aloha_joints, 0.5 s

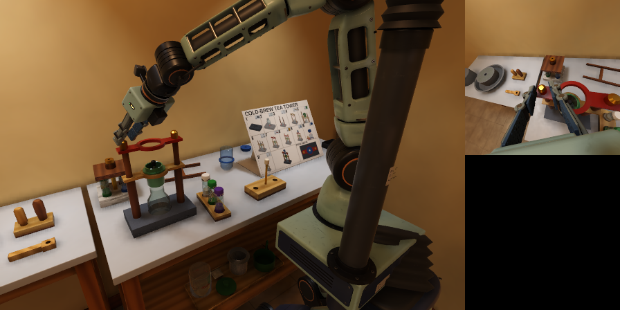R joints -47 7 8 112 127 -30 71, 450 406 1048, 67 29 -68, 39 -92 0, 32. Torso joints 245. Base. Camera -260 537 1278, 76 -51 -40, -56 -83 -1
[-0.823, 0.114, 0.137, 1.949, 2.224, -0.520, 1.238, 0.23, 0.245, 0.000, 0.000, 0.000]

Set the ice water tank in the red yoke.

[-0.755, -0.006, 0.098, 2.033, 2.249, -0.589, 1.266, 0.29, 0.245, 0.000, 0.000, 0.000]
